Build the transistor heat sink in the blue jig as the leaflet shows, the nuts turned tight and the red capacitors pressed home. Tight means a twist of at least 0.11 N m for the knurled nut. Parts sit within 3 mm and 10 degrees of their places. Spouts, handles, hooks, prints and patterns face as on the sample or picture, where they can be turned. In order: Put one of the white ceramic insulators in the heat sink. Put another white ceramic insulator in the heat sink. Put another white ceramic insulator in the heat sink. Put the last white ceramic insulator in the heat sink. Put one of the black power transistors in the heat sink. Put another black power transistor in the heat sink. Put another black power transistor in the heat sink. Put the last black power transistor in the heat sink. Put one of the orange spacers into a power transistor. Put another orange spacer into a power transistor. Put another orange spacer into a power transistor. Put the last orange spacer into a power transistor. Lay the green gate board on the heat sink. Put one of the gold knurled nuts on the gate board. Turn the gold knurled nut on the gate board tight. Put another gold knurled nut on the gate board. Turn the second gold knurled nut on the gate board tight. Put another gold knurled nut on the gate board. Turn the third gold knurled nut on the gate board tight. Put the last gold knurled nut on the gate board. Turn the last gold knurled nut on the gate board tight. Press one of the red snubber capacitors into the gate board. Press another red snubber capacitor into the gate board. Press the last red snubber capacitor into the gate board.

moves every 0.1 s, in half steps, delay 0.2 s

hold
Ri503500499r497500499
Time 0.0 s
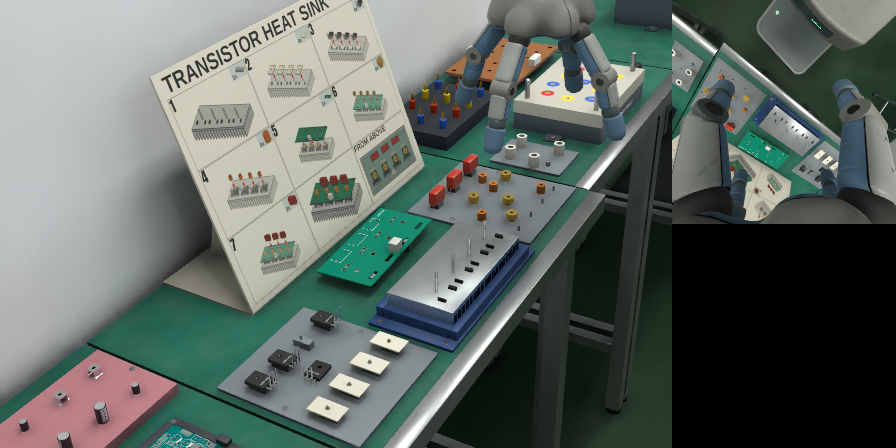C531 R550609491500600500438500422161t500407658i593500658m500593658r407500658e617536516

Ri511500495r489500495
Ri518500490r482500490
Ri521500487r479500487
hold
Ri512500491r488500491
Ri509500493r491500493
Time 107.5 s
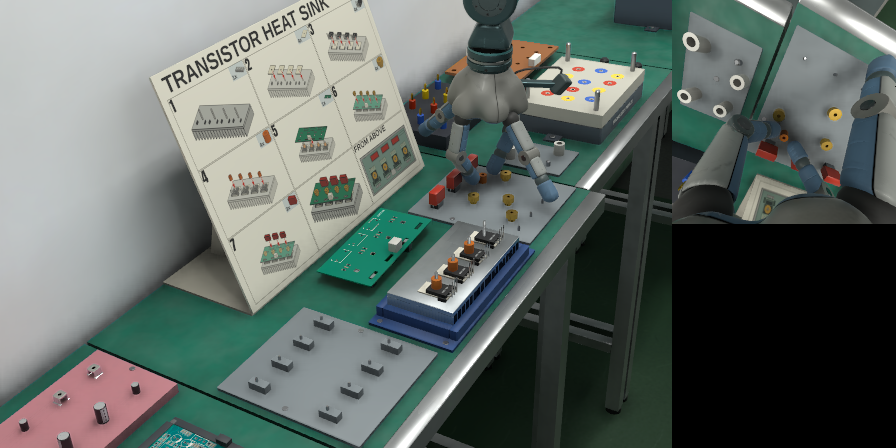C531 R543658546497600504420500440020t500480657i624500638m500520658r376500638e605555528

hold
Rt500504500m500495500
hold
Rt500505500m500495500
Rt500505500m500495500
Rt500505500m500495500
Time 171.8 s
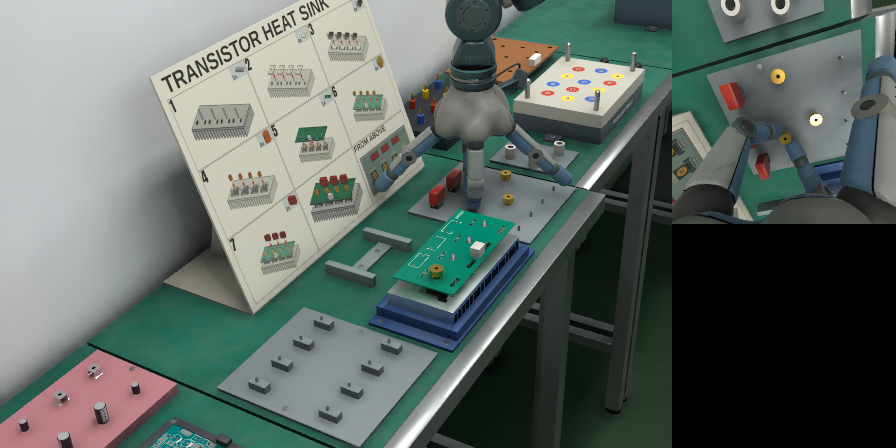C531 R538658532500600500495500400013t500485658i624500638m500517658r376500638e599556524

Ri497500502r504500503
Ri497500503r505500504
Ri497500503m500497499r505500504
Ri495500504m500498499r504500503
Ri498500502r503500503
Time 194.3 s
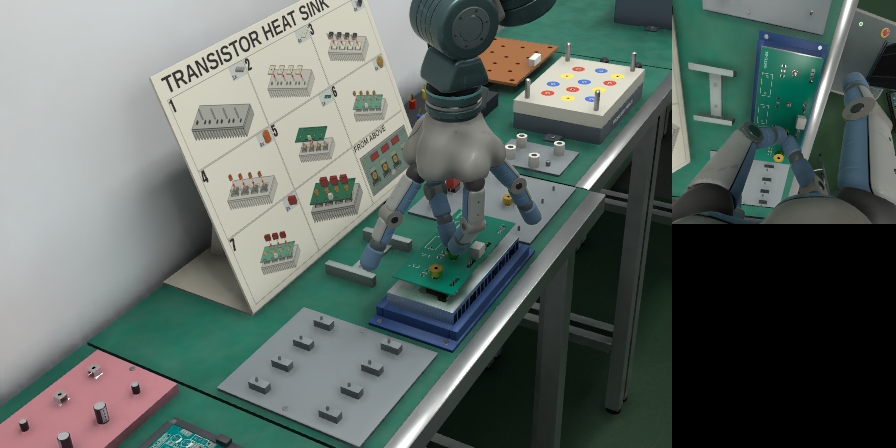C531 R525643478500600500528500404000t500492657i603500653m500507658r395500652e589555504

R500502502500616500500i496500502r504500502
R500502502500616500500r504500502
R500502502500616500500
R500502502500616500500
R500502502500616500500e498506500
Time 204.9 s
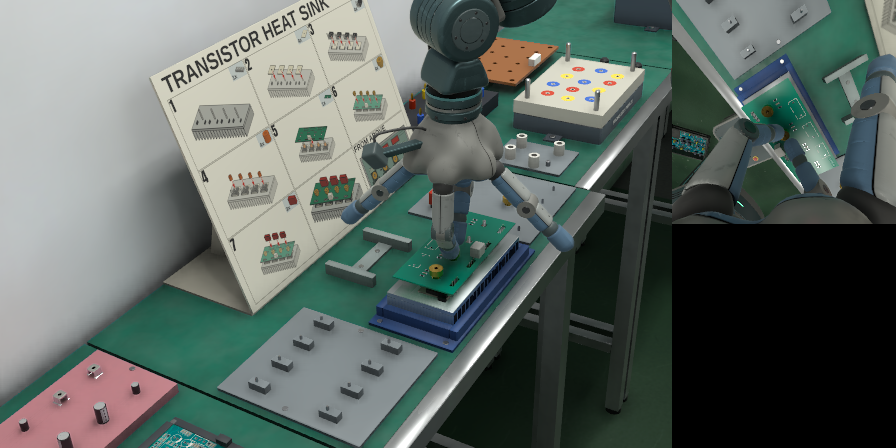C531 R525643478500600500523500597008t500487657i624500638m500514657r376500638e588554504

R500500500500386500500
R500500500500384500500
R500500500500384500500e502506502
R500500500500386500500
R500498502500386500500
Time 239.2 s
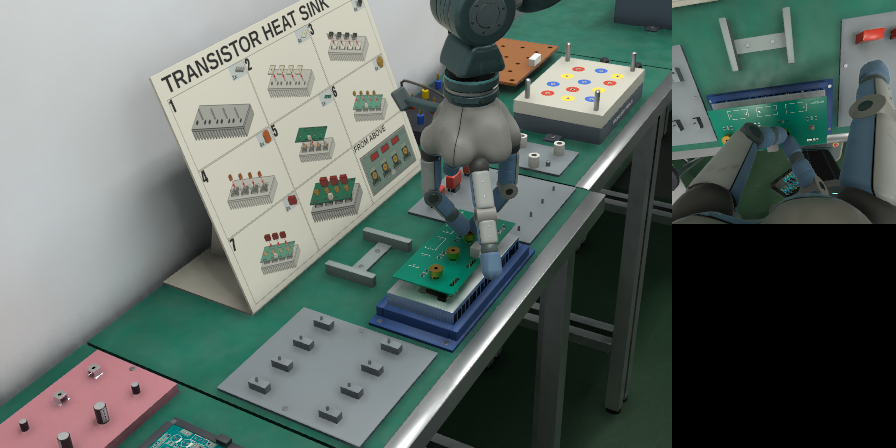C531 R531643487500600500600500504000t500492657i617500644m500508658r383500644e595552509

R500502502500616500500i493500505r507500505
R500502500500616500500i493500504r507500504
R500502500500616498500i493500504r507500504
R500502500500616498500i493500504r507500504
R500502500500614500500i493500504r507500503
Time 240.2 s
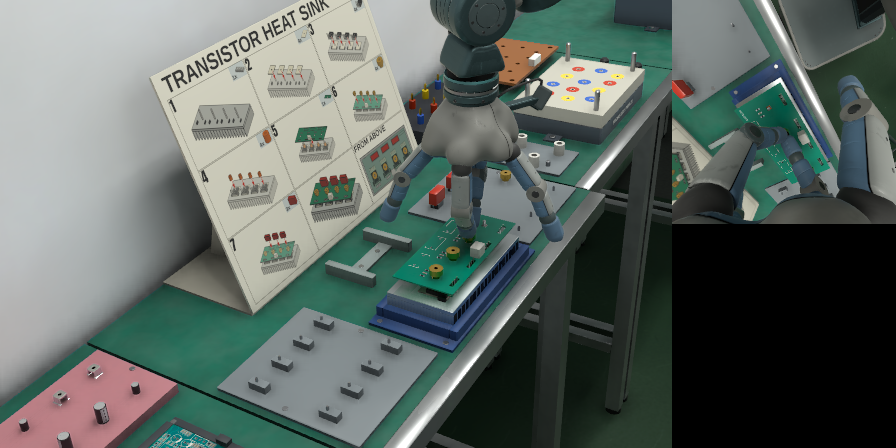C531 R531643487500600500459500409000t500492657i598500656m500508658r402500655e595552509

R500502500500614500500
R500502500500616500500e500506502
R500502500498616500500
R500502500498614500500
R500502500500614500500
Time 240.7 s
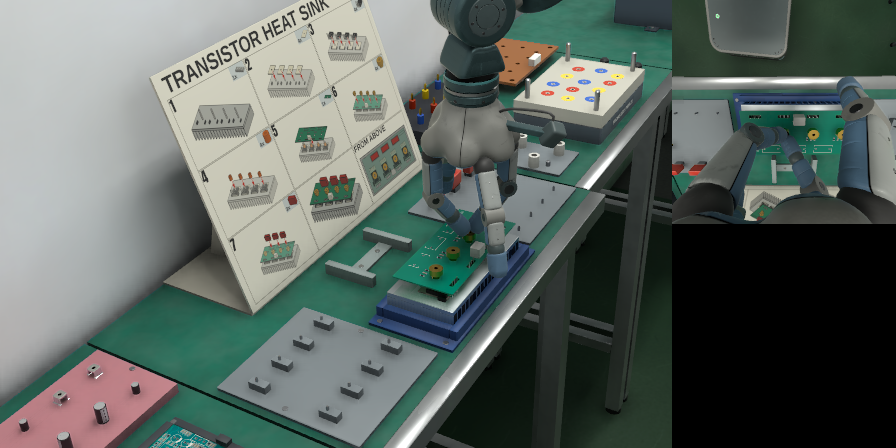C531 R531643487500600501400500490000t500492657i597500656m500508657r403500656e595552509

R500502500500616500500
R500502500500616500500
R500502500500614500500
R500502500500614500500
R500502500500616500500
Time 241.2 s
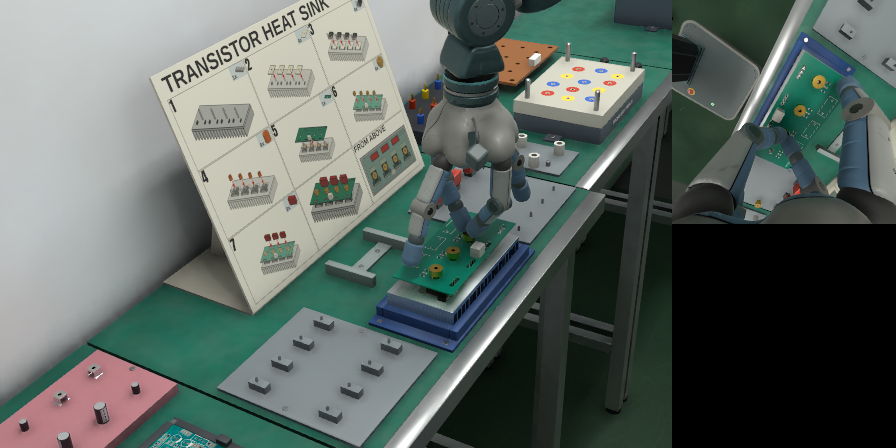C531 R531643487500600500441500581000t500492657i597500656m500508658r403500656e595552509

R500502500500616502500
R500502500500616502500
R500502500500616500500
R500502500500614500500
R500502500500590500500t500507496i503500499m500488493r497500498
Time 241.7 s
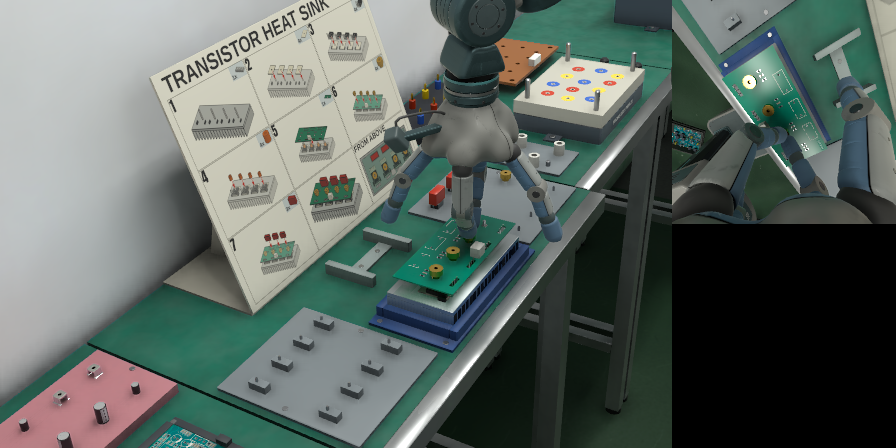C531 R531643487500600500540500591000t500492657i597500656m500508658r403500656e595551508

R500502500500546500500t500502498i512500493m500495497r487500493
R500500500t500496499i519500489m500503499r479500487
Rt500494500i515500490m500506500r481500488
R500500500i514500490r486500490
Ri511500491r491500492
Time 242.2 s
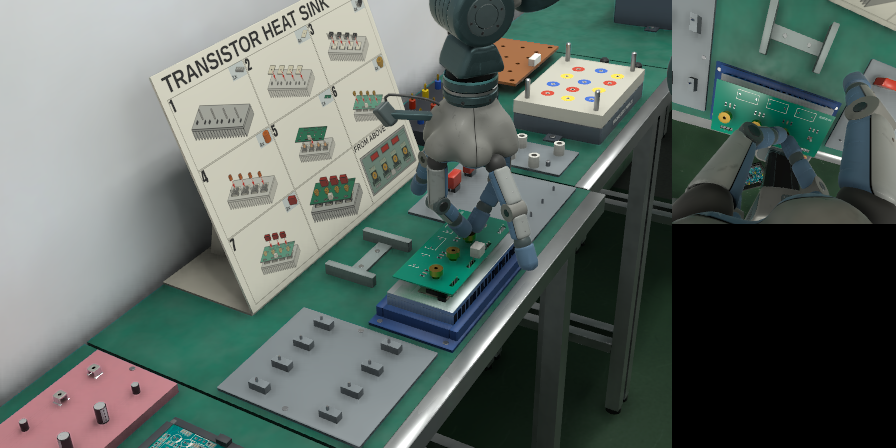C531 R531643487500600500586500551000t500491657i608500650m500508657r392500650e594551508

hold
hold
R500500500500454500500
R500500500500408500500
R500500500500386500500
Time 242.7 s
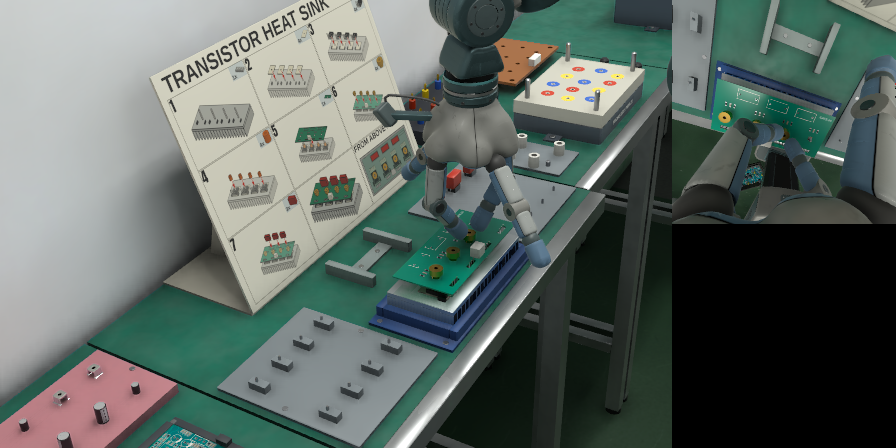C531 R531643487500600500586500551008t500486657i624500639m500513657r377500639e594551508

R500500500500384500500e503506504
R500500500500384500500
R500500500500386500500
R498500500500386500500
R500500500500384500500
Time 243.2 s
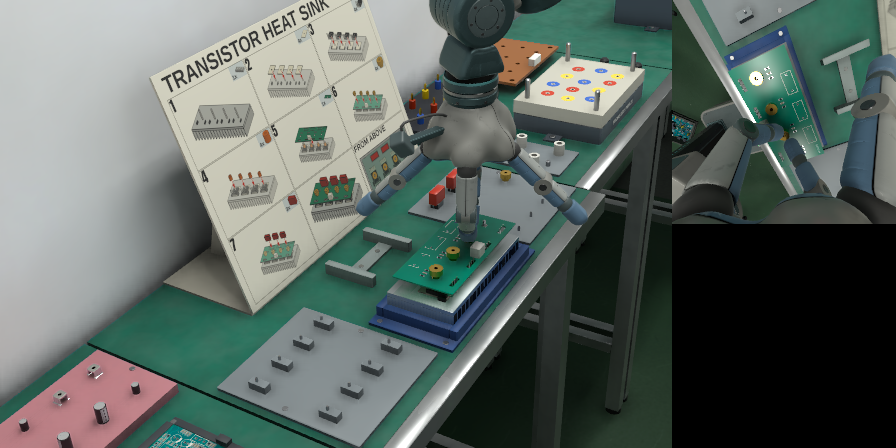C531 R531643487500600500519500598008t500486657i624500638m500513657r376500638e594552508

R500498500500384500500
R500500500500384500500
R500500500500386498500
R500500500500386498500
R500500500500386500500
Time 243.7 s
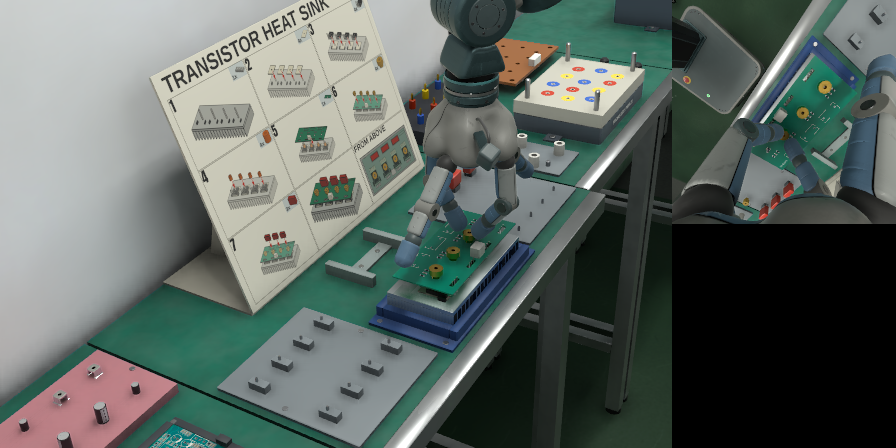C531 R531643487499600500418500557008t500486657i624500638m500513657r376500638e595552508

R500500500500384500500
R500500500500384500500
R500500500500386500500
R500500500500386500500
R500500500500384500500
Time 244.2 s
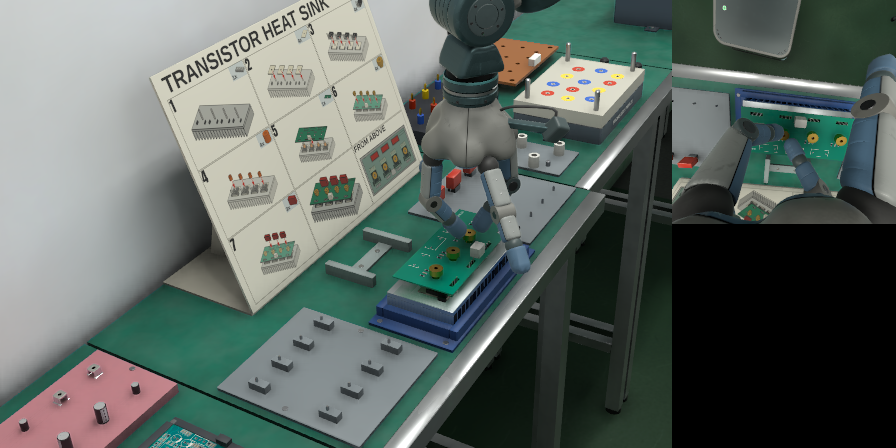C531 R531643487500600500409500458008t500486657i624500638m500513657r376500638e594552508

R500500500500384500500
R500500500500386500500
R500500500500386500500
R500500500500384500500e505506503
R500500500500384502500
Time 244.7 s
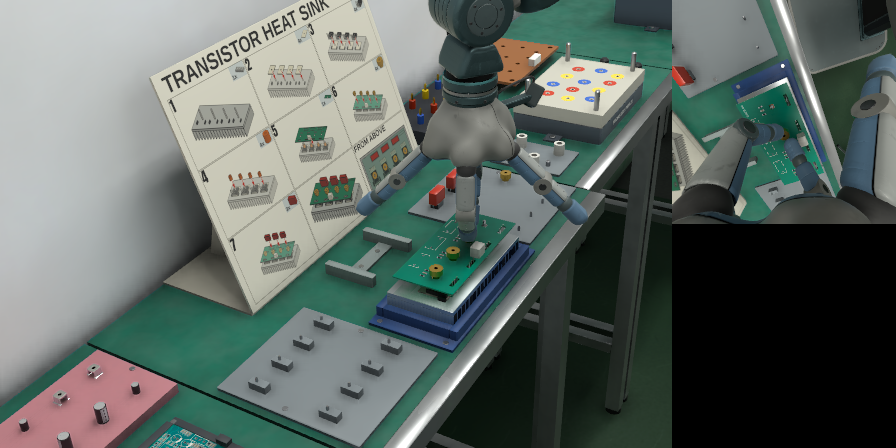C531 R531643487500600500490500400008t500486657i624500638m500513657r376500638e594552509

R502498502500386502500
R500500500500386500500
R500500500500384500500t500504500m500495500
R500500500500384500500
R500500500500392500500t500505500m500495500
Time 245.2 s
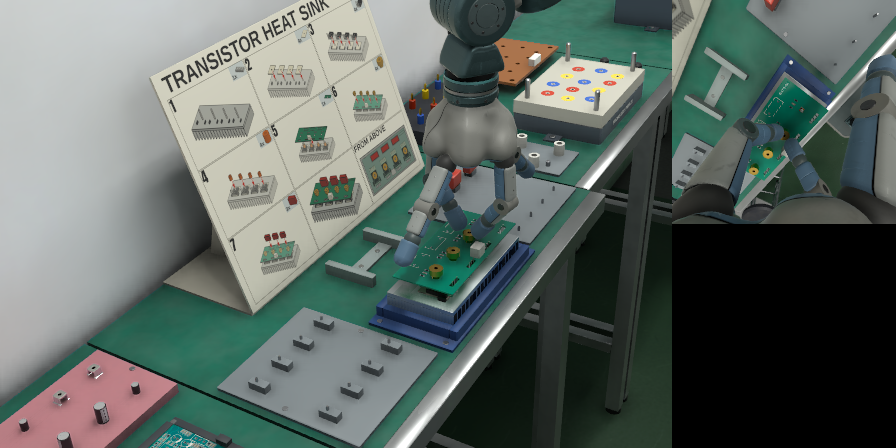C531 R531643487500600500581500441008t500486657i624500638m500513657r376500638e595553509

R500502500500432500500t500505500m500495500
R500502500500474500500t500501500m500498499
Rt500504498i499500501m500493497r501500501
Rt500507496i496500504m500488494r504500504
Rt500509495i493500506m500486492r507500506
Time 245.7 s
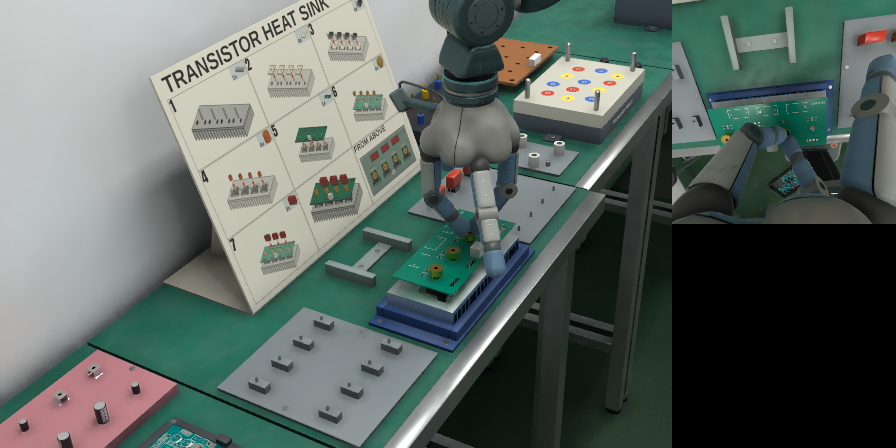C531 R531643487500600500599500511000t500492658i624500638m500508658r376500638e595552509

R500502502500526502500i493500506r507500506
R500502502500570502500i493500505r507500505
R500502502500604500500i493500505r507500505
R498502502500616500500i493500505m500487493r507500505
R500502502500618500500i493500505r507500505
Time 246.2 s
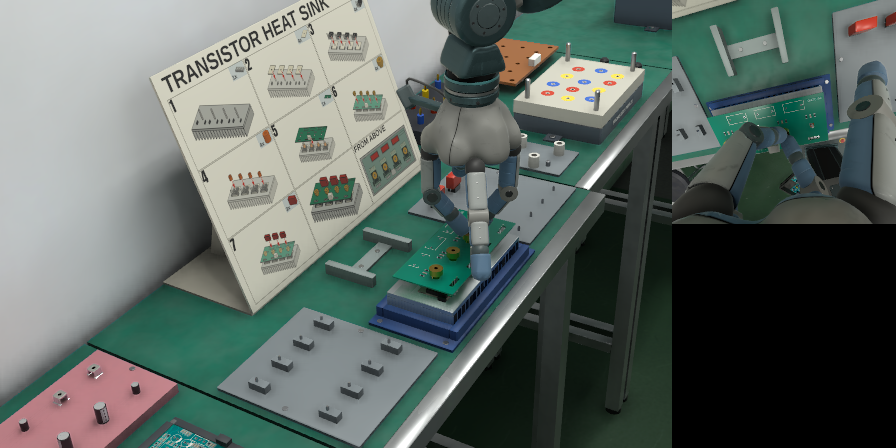C531 R531643487499600500599501489000t500492657i616500645m500507657r384500645e595552509

R500502502500618500500i493500505r507500505
R500502502500618498500i493500504r506500504e496504501
R500502500500616498500i496500502r503500502
R500502500502616500500r500500499
R500502500502616500500i496500502r499500499
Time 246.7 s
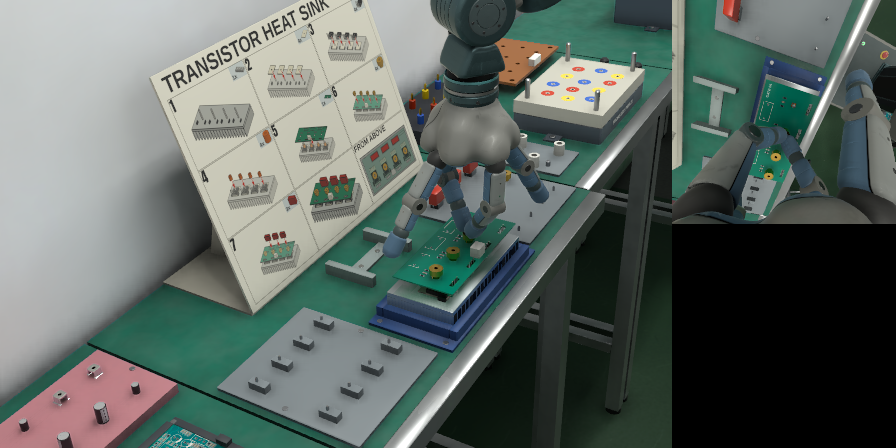C531 R531643487500600500540500409000t500492657i606500652m500507658r394500652e595552509

R502502500500616500500i495500502r501500500
R502502500500614500500r505500502
R502502500500614500500i496500502
R502502500500616500500r505500503
R502502500498616500500r504500502e498506502
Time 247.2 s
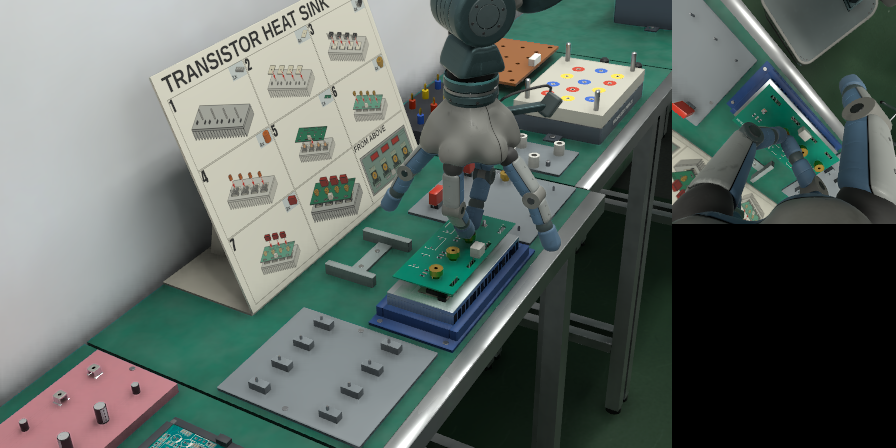C531 R531643487499600500441500419000t500492657i600500655m500507658r396500653e595552509

R500502500498614498500
R500502500500614500500
R500502498500616500500
R500502498500616500500
R500502500498614500500
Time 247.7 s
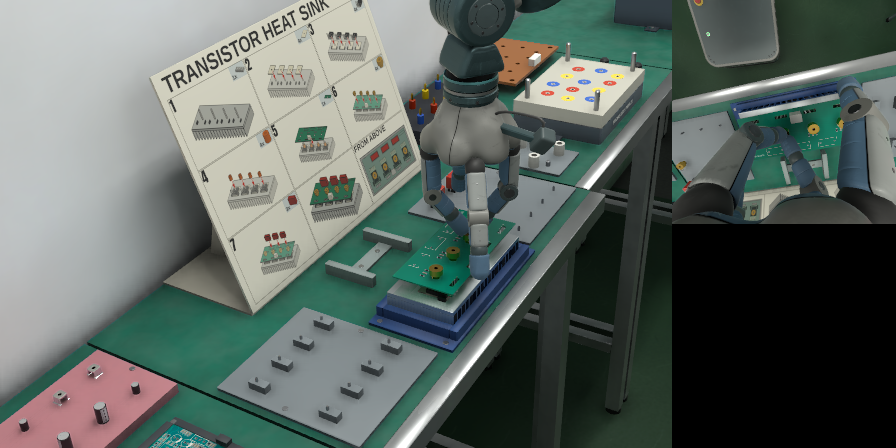C531 R531643487500600500401500510000t500492657i598500656m500507658r402500656e595552509

R500502498500614500500
R500502498500616500500
R500502498500616500500
R500502500500614502500
R498502500500614502500
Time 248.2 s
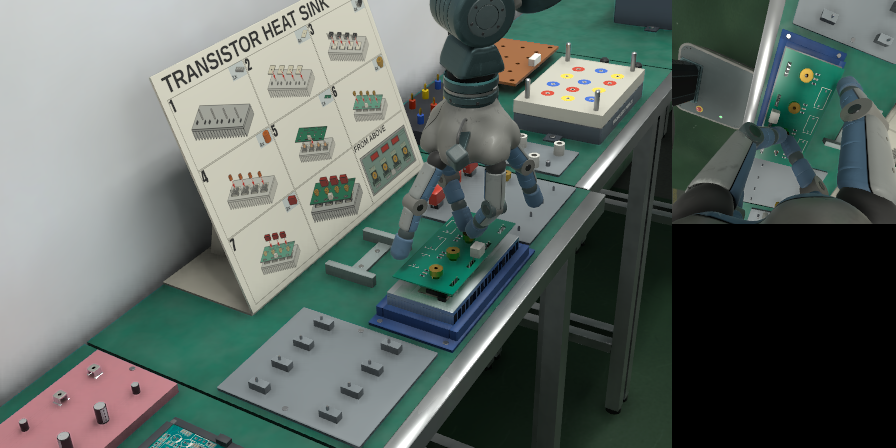C531 R531643487500600500459500591000t500492657i597500656m500507658r403500656e594551508

R498502500498616500500
R498502500498616500500e501504504
R498502500500616500500
R498502500500590502500t500507496i502500499m500488493r498500499
R498502500500546500500t500502498i513500493m500496496r487500493
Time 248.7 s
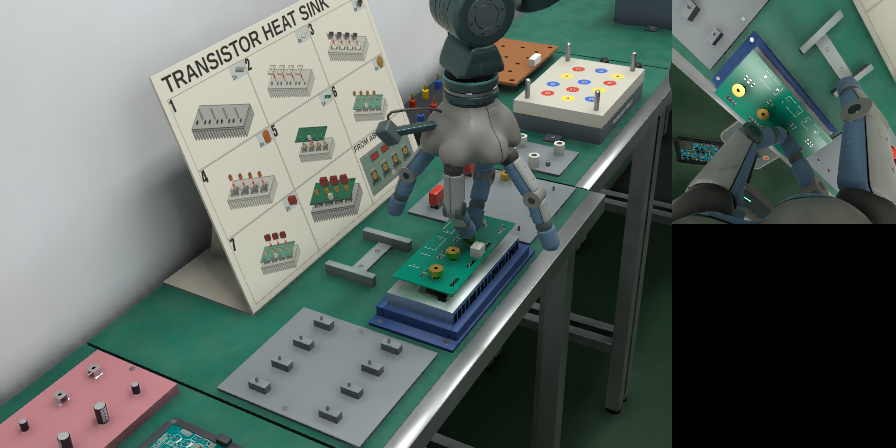C531 R531643487500600500558500581000t500492657i597500656m500507658r403500656e594551508

Rt500496500i521500487m500503499r479500487
Rt500495500i517500489m500506500r481500487
R500500500t500495501i513500490r486500490
Ri510500492m500505501r491500493
hold
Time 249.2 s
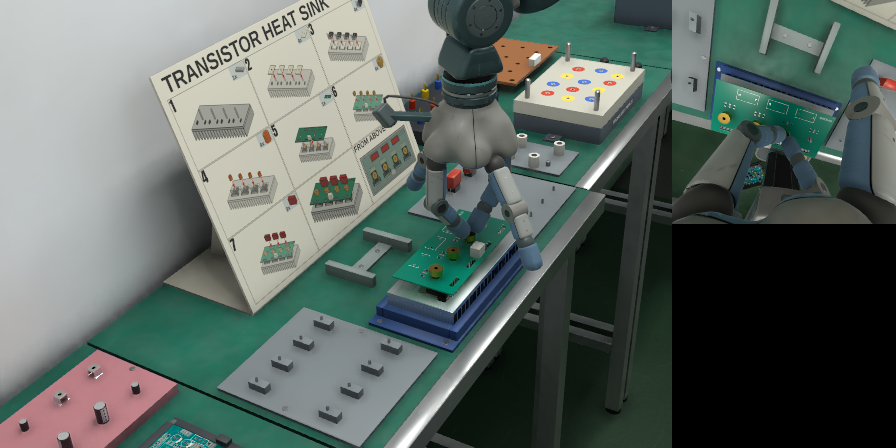C531 R531643487500600500586500551001t500489657i615500646m500509656r385500646e594551508

Rm500501500
Rr499500499
hold
hold
R500500500500454500500
R500500500500408500500
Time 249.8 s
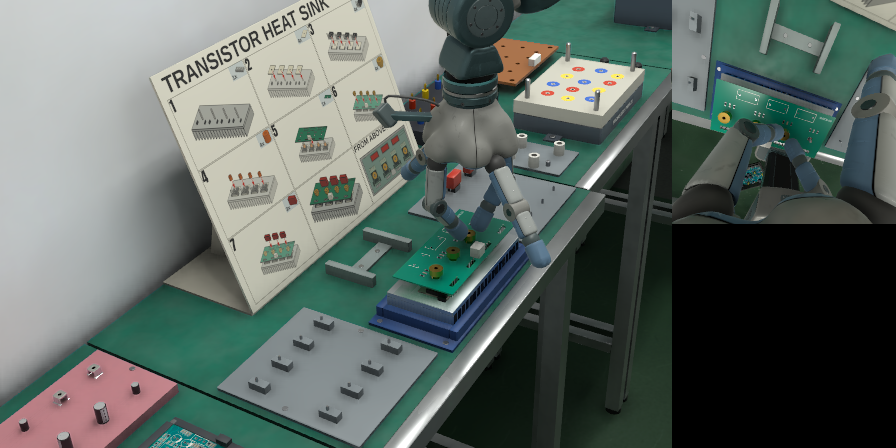C531 R531643487500600500586500551008t500487657i624500638m500514657r376500638e594551508

R500500500500386500500
R500498500500384500500
R500498500500384500500
R500500500500386500500
R500500500500386500500
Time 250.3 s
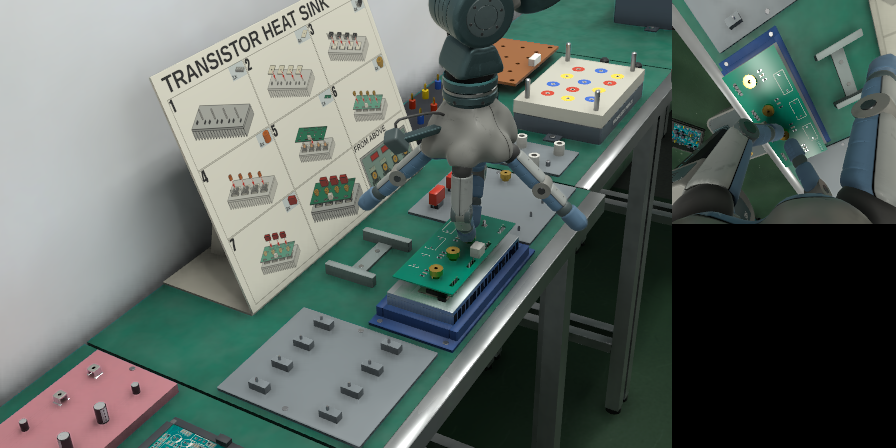C531 R531643487500600500529500596008t500487657i624500638m500514657r376500638e594551508

R500500500500384500500
R500500500500384500500
R500500500500384500500
R500500500500384500500
R500500500500386500500
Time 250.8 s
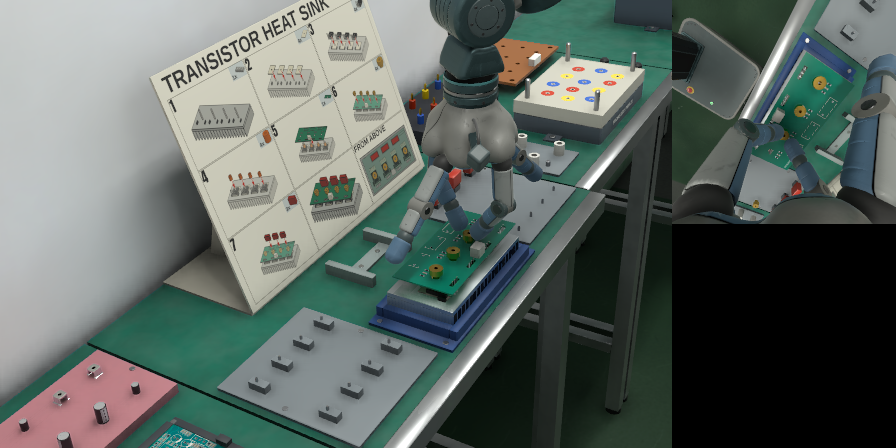C531 R531643487500600500425500566008t500487657i624500638m500514657r376500638e594551508

R500500500500386500500
R500500500500384500500
R500500500500384500500
R500500500502386500500e498508500
R500500502502386500500
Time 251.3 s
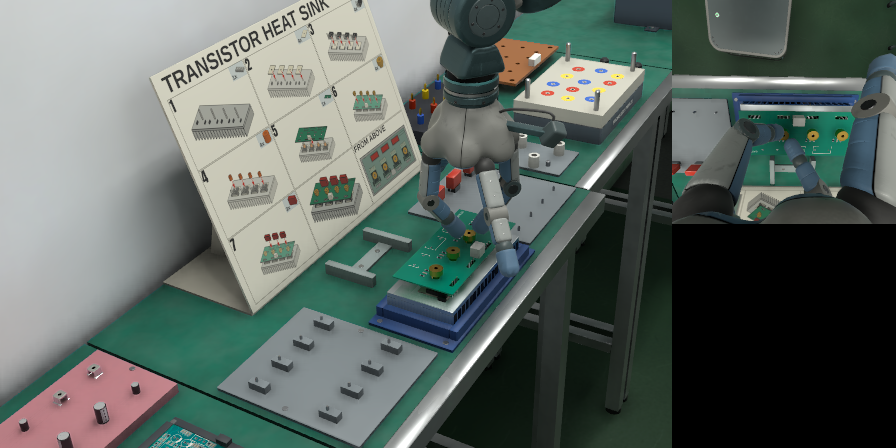C531 R531643487500600500403499478008t500487657i624500638m500514657r376500638e595551509

R502500500500384500500
R500500500500384500500
R500500500500386500500
R500500500500386500500
R500500500500384500500
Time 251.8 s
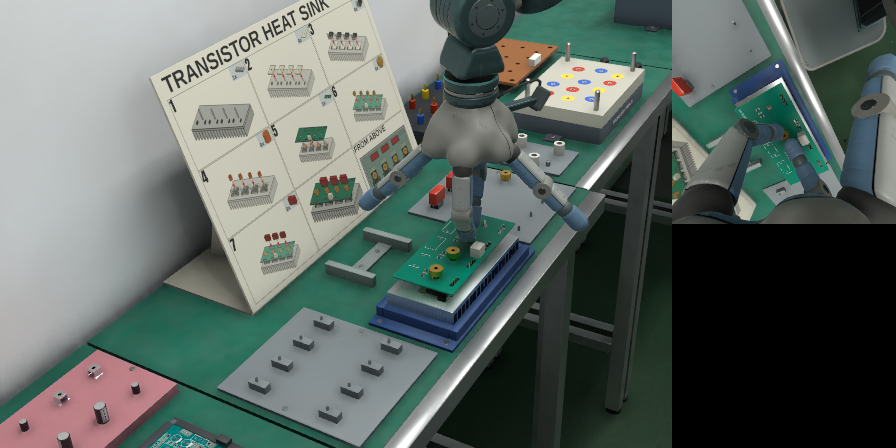C531 R531643487500600500481500402008t500486657i624500638m500514657r376500638e595552509

R500500500502384500500
R500500500500384500500
R500500500500384500500
R500500500500386500500t500505500m500495500
R500500498500386500500
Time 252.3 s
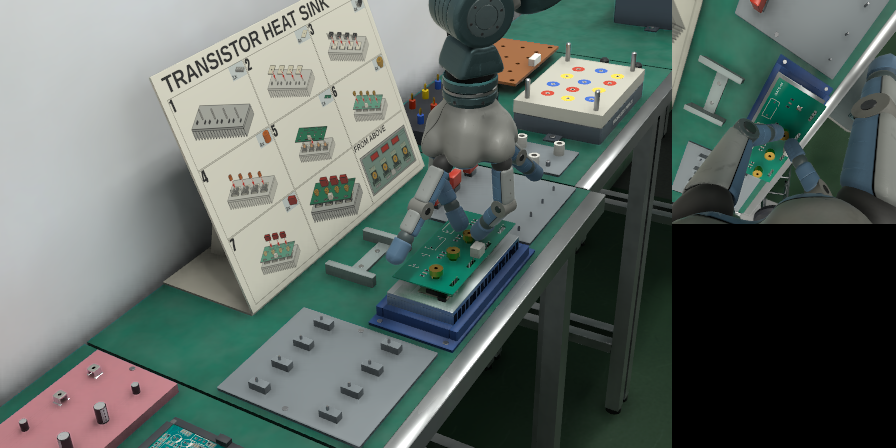C531 R531643487500600500575500434008t500486657i624500638m500514657r376500638e594552509

R500500498500392500500t500505500m500495500
R500500500500430500500t500505500m500495500
Rt500509495i499500501m500487493
R502502500500496500500t500525482i496500503m500464472r503500503
Rt500537467i493500506m500450445r506500505
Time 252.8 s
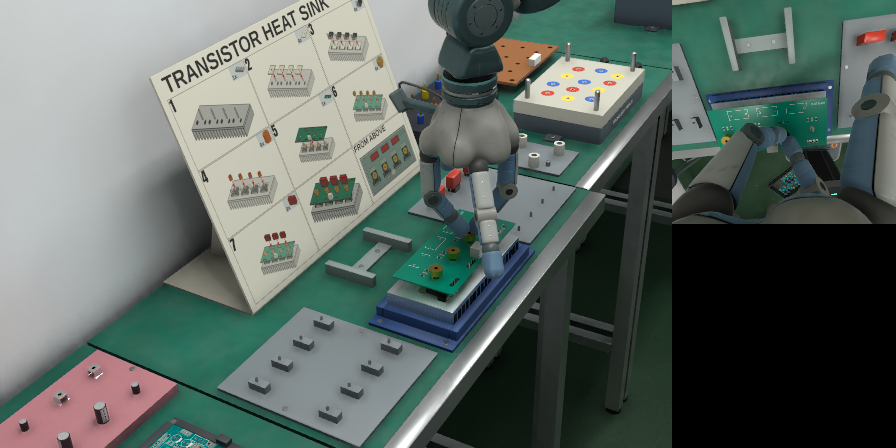C531 R531643487500600500599500511000t500492658i624500638m500509658r376500638e594552509

Rt500541462i493500506m500448437r507500506
R500502500500526500500i493500505r507500505
R500502500500570500500i493500505r507500505
R500502500500604500500i493500505r507500505e500506502
R500502500500616500500i493500505r507500505
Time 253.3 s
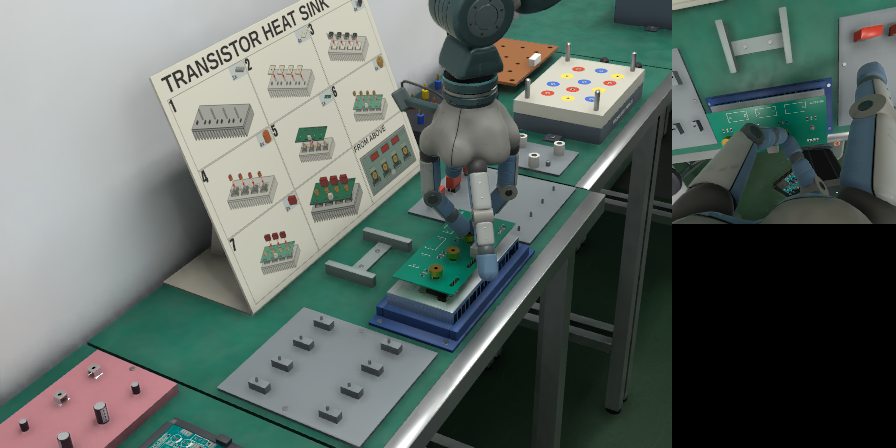C531 R531643487500600500600500499000t500493657i615500645m500508657r384500645e594552509

R500502500500618502500i493500505r507500505
R500502500500618500500i493500504r507500504
R500502500500618500500i493500504r507500504
R500502500500616500500
R500502500500616500500i495500502r505500503
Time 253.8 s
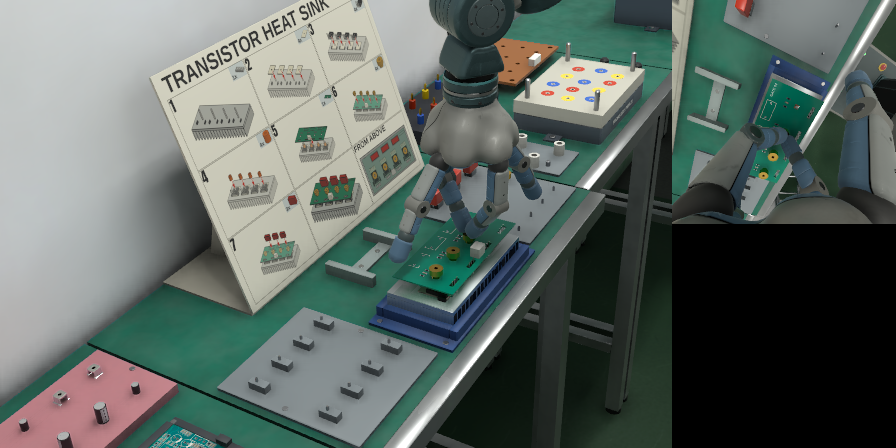C531 R531643487500600500550500413000t500493657i605500652m500508657r395500652e595553509

R500502500500616500500
R500502500500616500500i496500502r503500501
R500502500500616500500
R500502500500616500500
R500502500500616500500r502500501
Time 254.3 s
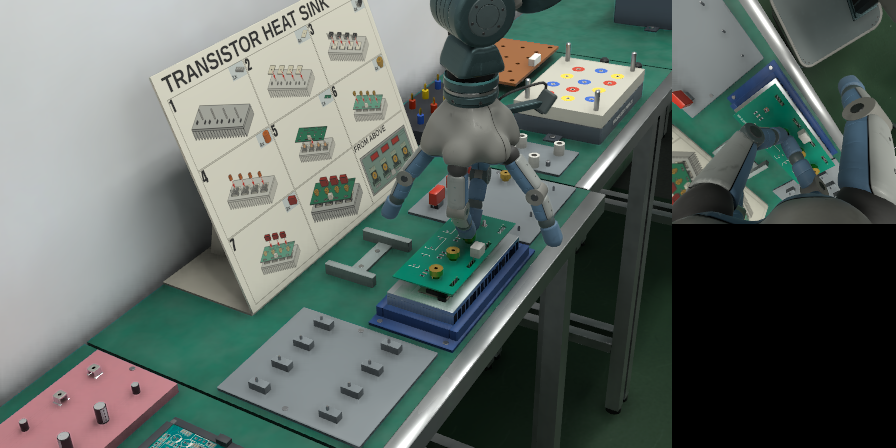C531 R531643487500600500459500409000t500493657i599500655m500508657r400500655e595552509

R500502500500616500500e498506500
R500502500500616500500
R500502500500618500500
R500502500500618500500
R500502500500616500500
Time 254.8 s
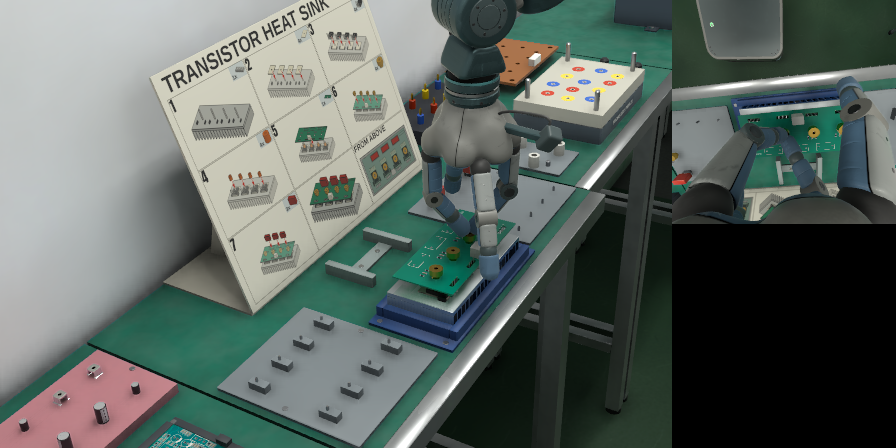C531 R531643487499600500400499500000t500493657i597500656m500508657r403500656e595552509

R500502500498616500500
R500502500498610500500
R500502500500600500500
R500502500500590498500
R500502500500582500500
